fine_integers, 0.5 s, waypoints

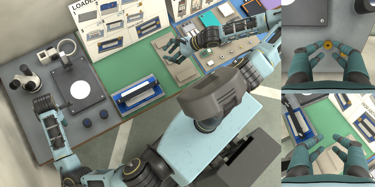R 382 -233 913, 50 50 -71, 71 -70 0, 22, tips 18 -19 131, 19 19 131, -19 19 131, -19 -19 131. L 508 300 843, 0 0 -100, -97 26 0, 21, tips 19 19 131, 19 -19 131, -19 -19 131, -19 19 131. Base. Camera 24 297 2151, 24 -24 -94, -69 -72 1
38231,-23303,91260,-24528,-10201,-10184,2154,1840,-1869,13131,1857,1905,13112,-1857,1888,13109,-1857,-1861,13078,50782,29988,84290,19161,-24887,-20,2133,1859,1903,13135,1857,-1851,13083,-1857,-1851,13089,-1857,1901,13105,0,0,0

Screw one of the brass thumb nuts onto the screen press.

38223,-23306,91258,-24525,-10203,-10194,2160,1840,-1884,13135,1857,1932,13119,-1857,1942,13072,-1857,-1893,13087,50782,29760,81652,19192,-24930,42,2170,1858,1925,13141,1857,-1887,13093,-1857,-1887,13099,-1857,1875,13117,0,8,0
